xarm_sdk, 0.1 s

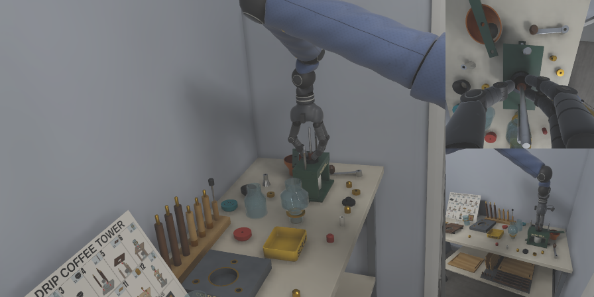R 399 -909 929, -1 0 -100, -93 38 1, 19, tips 0 -21 177, 15 20 178, -15 20 178. Base. Camera 506 687 1620, 11 -92 -37, -99 -6 -13
arm.set_servo_cartesian([398.9, -909.1, 929.4, 179.4, -0.1, -112.1])
arm.set_gripper_position(104)
arm.move_thumb(0.0, -21.4, 176.8)
arm.move_index(15.2, 19.6, 177.9)
arm.move_middle(-15.2, 20.0, 178.3)
base.move(0.0, 0.0, 0.0)

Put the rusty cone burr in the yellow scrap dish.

arm.set_servo_cartesian([398.8, -909.1, 929.5, 179.5, -0.1, -112.1])
arm.set_gripper_position(72)
arm.move_thumb(0.0, -16.4, 176.8)
arm.move_index(15.2, 15.6, 177.9)
arm.move_middle(-15.2, 15.0, 178.3)
